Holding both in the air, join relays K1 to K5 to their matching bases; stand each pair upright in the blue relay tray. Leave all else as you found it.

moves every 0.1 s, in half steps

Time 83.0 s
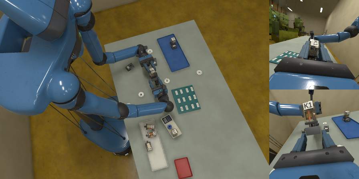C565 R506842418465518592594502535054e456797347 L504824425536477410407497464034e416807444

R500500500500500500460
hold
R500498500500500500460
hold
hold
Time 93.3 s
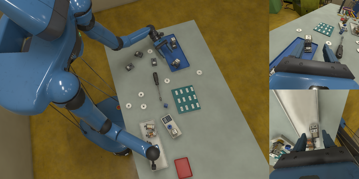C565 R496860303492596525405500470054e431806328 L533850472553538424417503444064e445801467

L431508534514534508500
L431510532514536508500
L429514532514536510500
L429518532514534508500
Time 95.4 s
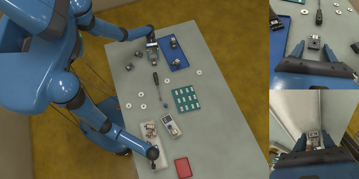C565 R495873305492596525405500470054e431806329 L507873476510557419401500488064e454793479

L500504498
R498500500
hold
R500500500498500500460 L500500500500500500460
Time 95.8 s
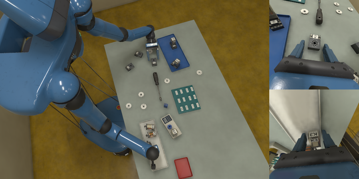C565 R495873305492596525405500470054e430806329 L507873476510558419401500488064e454793479

R500500500498500500460 L500500500500500500460
R500500500500500500460 L500498500500500500460
L500498500500500500460
R500498500500500500460 L500500500500500500460
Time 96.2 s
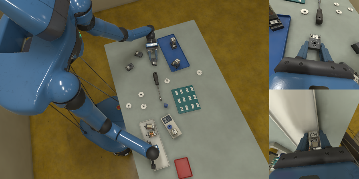C565 R495873305492597525405500470037e430806329 L507873476510558419401500488039e454793479

R498498500500498500462 L500500500
hold
R500500500500500500500
hold
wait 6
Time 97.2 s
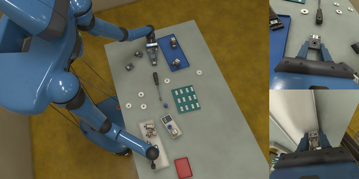C565 R495873305492597525405500470036e430806329 L507873476510558419401500488039e454793479

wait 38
R500500500500498500516
hold
hold
hold
hold
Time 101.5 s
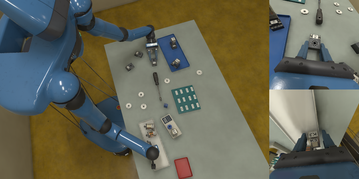C565 R495873305492597525405500470052e430806329 L507873476510558419401500488039e454793479

hold
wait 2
R500492498 L500490500
R500482498 L500480500502500498500
R500462494 L504466498506500494500
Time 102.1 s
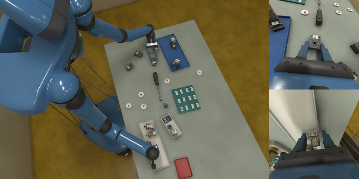C565 R495871305492597525405500470052e430806329 L508871476510558419401501488039e452795477

R502446492 L506454496508500488500
R502440492 L514456492513500480500
R502448492 L521464485519500473500
R502478496 L527468481521498471500
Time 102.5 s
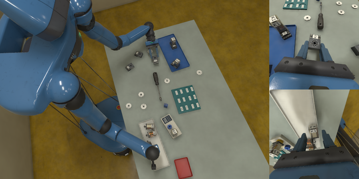C565 R495859303493597525405500470052e431806328 L511862475519565426402516489039e442801467

R500506502 L531472481521498471500
R500512502 L533474481521498471500
L533476481521498471500
L531476481521498471500
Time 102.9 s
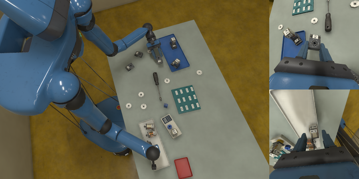C565 R496860303492597525405500470052e431806328 L518856470535571439408538492039e435805458

L533476479523498471500
L533476479523498471500
L533474479521498471500
L533474479521498471500
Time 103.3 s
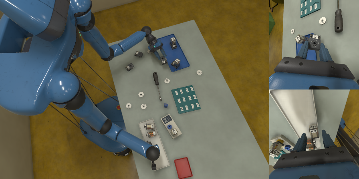C565 R496860303492597525405500470052e431806328 L526851466551572452418558500039e428807451

L533476479521498471500
L533474481521500471500
L533474479523500471500
L533474479523498471500
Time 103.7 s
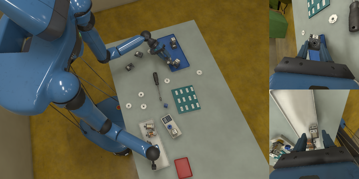C565 R496860303492597525405500470052e431806328 L533845461566566465433573511039e423807447

L533472479521498469500
L531472479521498471500
L531472479523498471500
L529472479521498471500
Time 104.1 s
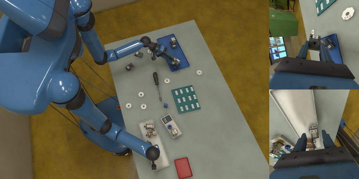C565 R496860303492597525405500470052e431806328 L541839457580555477450583524039e418807445

L527474481519500475500
L520480485513500482500
L512488492508500488500
L506496496504500494500
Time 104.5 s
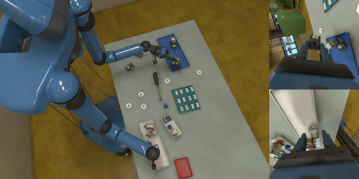C565 R496860303492597525405500470052e431806328 L545835454587546483462586534039e416807445

hold
hold
hold
hold
R500510502
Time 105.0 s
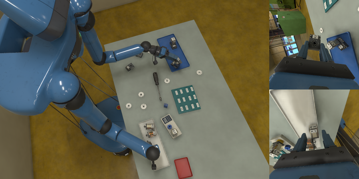C565 R496860303492597525405500470052e431806328 L546835453588545483462586534039e417807445

R500522504
R500536506
R498544508
R498540506
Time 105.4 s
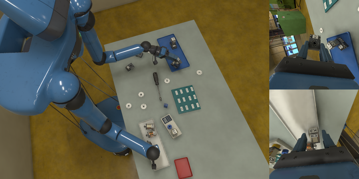C565 R495869304492596525405500469052e431806329 L546835453588545483462586534039e417807445

R498530504
R500520502
R500512502
hold
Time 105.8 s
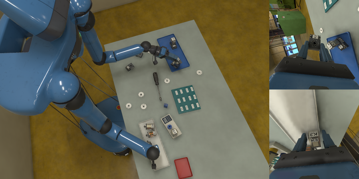C565 R495873305492597525405500470052e431806329 L546835453588545483462586534039e417807445

hold
R498500500500500500460
R498500500500500500460
R500498500500500500460
R500498500
R500500500500500500460
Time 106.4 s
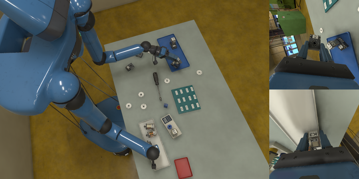C565 R495873305492597525405500470038e431806329 L546835453588545483462586534039e417807445

R500500500500500500463
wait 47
R500500500498500500516
hold
hold
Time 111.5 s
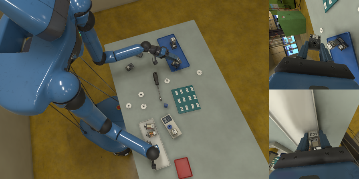C565 R495873305492597525405500470036e431806329 L546835453588545483462586534039e417807445

hold
hold
hold
R498500500
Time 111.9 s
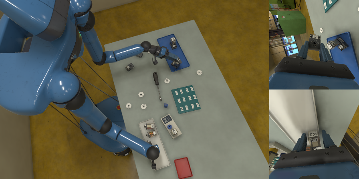C565 R495873305492597524405500470052e431806329 L546835453588545483462586534039e417807445

hold
hold
hold
R500492500 L502496494498502496500
R502482498 L503492482498504492500
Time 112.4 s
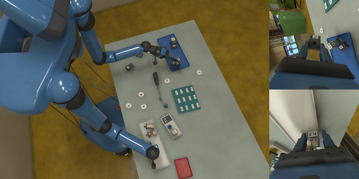C565 R495872305492597524405500470052e430806329 L546835453588544482463587534039e417807445

R502464494 L507488466495506484500
R502446492 L508482452491510476500
R502438492 L510478444489514472500
R502446492 L512476442487514470500
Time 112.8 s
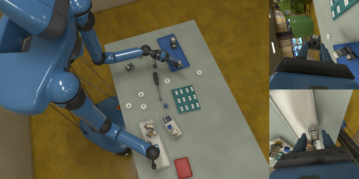C565 R496862303493597524405500470052e431806329 L548831443592529474480593531039e415807445

R502478496 L512476440487514470500
R500508500 L510476440489514472500
R500512502 L510476442489514472500
L508476444489512472500
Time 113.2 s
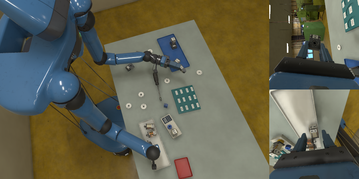C565 R496860303492597524405500470052e431806328 L551826430593506463503597523039e418807445

L508474444489512470500
L508474442487514470500
L508476444489514472500
L506480452491512474500
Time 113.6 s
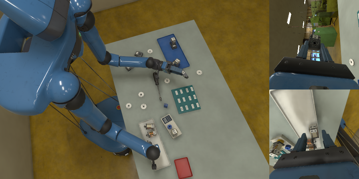C565 R496860303492597524405500470052e431806328 L553821417587483454526596514039e425807445

L505484466491508480500
L503488478496504488500
hold
hold
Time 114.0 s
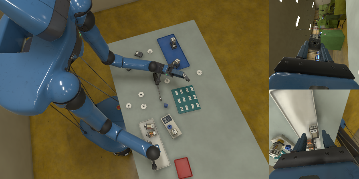C565 R496860303492597524405500470052e431806328 L554819411583472452536593509039e430807444

hold
hold
hold
R500510502
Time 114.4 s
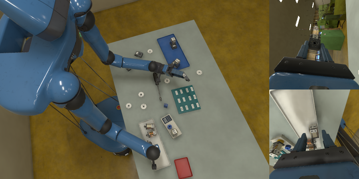C565 R496860303492597524405500470052e431806328 L554819412583473452536593509039e430807444

R500524504500498500500
R498536506
R498544508
R498540506500500500500
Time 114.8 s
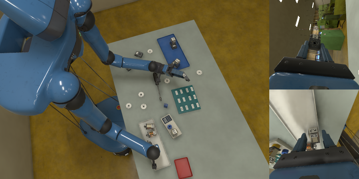C565 R496869305492597525405500469052e431806329 L554819412583473452536593509039e430807444

R498530504
R500520502
R500512502
hold
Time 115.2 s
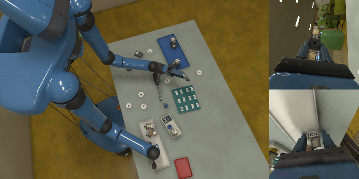C565 R496873305492597524405500469052e431806329 L554819412583473452536593509039e430807444

hold
R498498500500500500460
R498500500500500500460
R500500500500500500460
hold
R500498500500500500460
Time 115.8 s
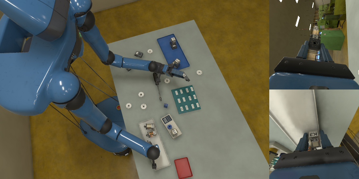C565 R496873305492597524405500469037e431806329 L554819412583473452536593509039e430807444

R498500500500500500463
R498500500
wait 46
R500500500500500500516
hold
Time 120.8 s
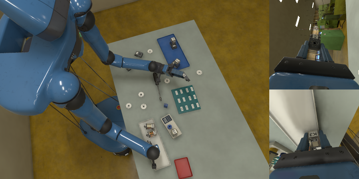C565 R496873305492597525405500469036e431806329 L554819412583473452536593509039e430807444

hold
hold
hold
hold
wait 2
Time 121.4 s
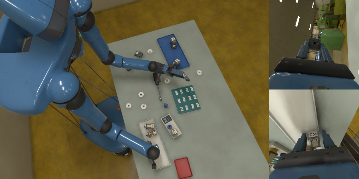C565 R496873305492597525405500469052e431806329 L554819412583473452536593509039e430807444

R500492500 L486502494498502502500
R500482498 L468508487498506504500
R500462494 L443516478500508506500
R502444492 L421522471502512510500
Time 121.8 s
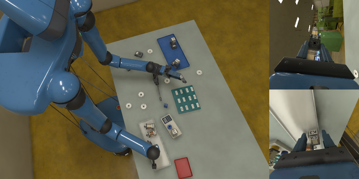C565 R496870305492597525405500469052e431806329 L549820410582474450534594508039e424807445

R502440492 L411524469500514512500
R502446492 L415522469500512510500
R502476496 L437516476500510508500
R500506500 L461510485500506506500
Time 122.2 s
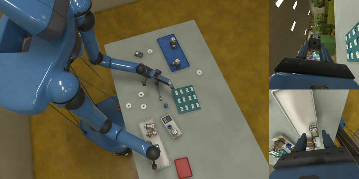C565 R496858303492597525405500469052e431806328 L529826402579482442526596506039e409807446

R500512502 L484506493
L496502496500502500500
L500500500
hold
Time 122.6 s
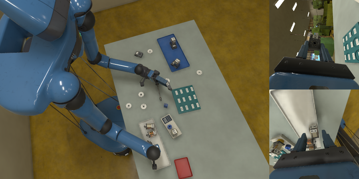C565 R496860303492597525405500469052e431806328 L527827401578483440525597505039e408807447

R500500500
hold
R500500500
hold
R500502500 L500500500
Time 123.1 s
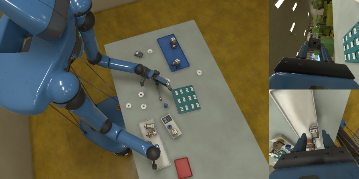C565 R496860303492597525405500469052e431806328 L527827401578483440525597505039e408807447

R500510502
R500522504500498500500
R500536506
R500546506
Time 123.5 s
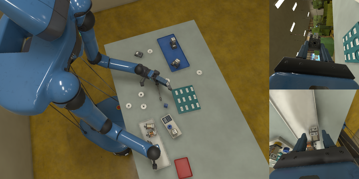C565 R496866304492597525405500468052e431806328 L527827401578483440525597505039e408807446

R498542506
R498530504
R498520504
R500510502
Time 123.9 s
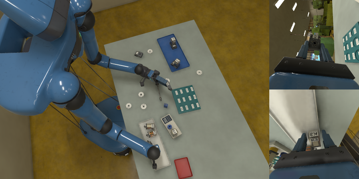C565 R496873305492597525405500468052e431806329 L527827401578483440525597505039e408807446

R500504500
R500500500
hold
R500500500500500500460
R500500500500500500460
R500498500500500500460
hold
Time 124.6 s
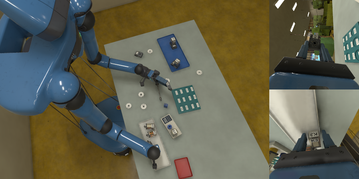C565 R496873305492597525405500468052e431806329 L527827401578483440525597505039e408807446

hold
R498500500500500500460
R498500500500500500462
hold
hold
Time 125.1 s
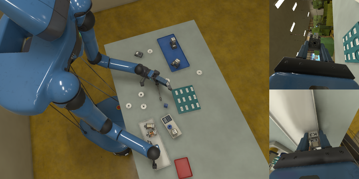C565 R496873305492597525405500468036e431806329 L527827401578483440525597505039e408807447

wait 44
R500500500498500500516
hold
hold
hold
hold
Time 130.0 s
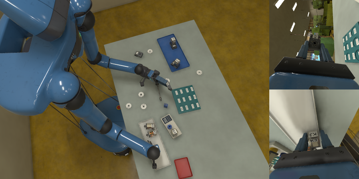C565 R496873305492597525405500469043e431806329 L527827401578483440525597505039e408807446

R500500500
hold
hold
R500492498 L509498480504500498500
R500482498 L521498457506502496500
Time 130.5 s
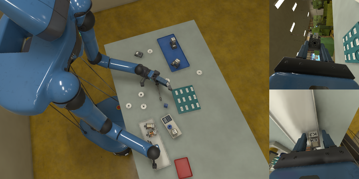C565 R496872305492597524405500468052e431806329 L528827399578483440526596507039e409807447

R502464496 L526496451508504496500
R504446492 L524498455508504496500
R504438490 L513498472
R502446492
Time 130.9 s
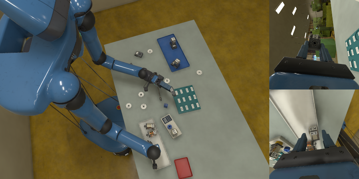C565 R497862303492597524405500469052e431806328 L533826390576484438529595510039e416807446

R500476498
R498506502
hold
R500504500
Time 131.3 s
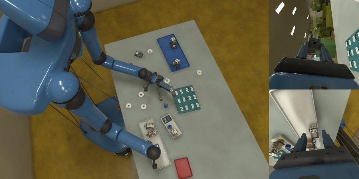C565 R497860303492597524405500468052e432806328 L533826390576484438529595510039e416807446

hold
hold
hold
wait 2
L500498502
